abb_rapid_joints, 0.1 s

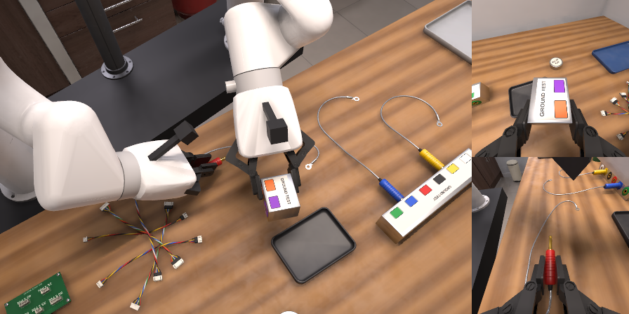R joints 55 -8 -27 155 96 38 -137, 366 -50 65, 11 80 -59, 99 -17 -4, 15. L joints -73 -40 94 143 -43 -40 67, 505 6 127, 71 -41 -57, -50 -87 0, 51. Camera 686 -203 659, -42 31 -85, 65 76 -4
T_ROB_R: MoveAbsJ [55.0,-8.1,-26.6,154.8,96.2,37.7,-136.6], vmax, fine, tool0;
T_ROB_R: g_MoveTo 14.7;
T_ROB_L: MoveAbsJ [-73.2,-40.0,94.5,142.5,-43.2,-40.4,67.3], vmax, fine, tool0;
T_ROB_L: g_MoveTo 50.7;

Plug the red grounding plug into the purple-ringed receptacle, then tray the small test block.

T_ROB_R: MoveAbsJ [51.8,-12.7,-28.1,153.8,89.3,35.6,-126.0], vmax, fine, tool0;
T_ROB_R: g_MoveTo 0.0;
T_ROB_L: MoveAbsJ [-73.0,-40.1,94.3,142.6,-43.1,-40.5,67.3], vmax, fine, tool0;
T_ROB_L: g_MoveTo 40.6;
